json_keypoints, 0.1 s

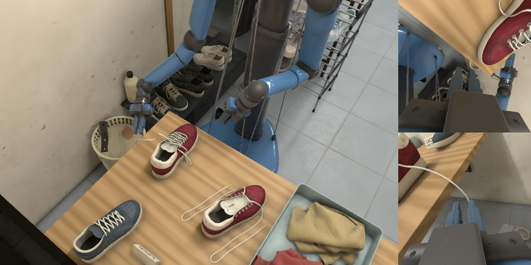R 526 -294 774, 83 45 -33, 42 -89 -17, 17. L 359 46 921, 19 -43 -88, 47 -75 47, 13. Base. Camera 1162 424 2039, -50 -31 -81, -55 84 2
{"right": {"points": [426.7, -348.6, 814.0, 518.2, -277.8, 777.5, 533.6, -310.4, 771.1]}, "left": {"points": [335.8, 97.8, 1026.9, 366.9, 33.9, 928.8, 351.5, 58.4, 913.4]}, "base": [0.0, 0.0, 0.000]}

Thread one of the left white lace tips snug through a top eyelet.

{"right": {"points": [425.4, -345.7, 809.9, 519.2, -277.1, 775.0, 534.0, -310.1, 769.1]}, "left": {"points": [336.1, 97.8, 1026.7, 367.1, 33.9, 928.6, 351.7, 58.3, 913.3]}, "base": [0.0, 0.1, 0.000]}
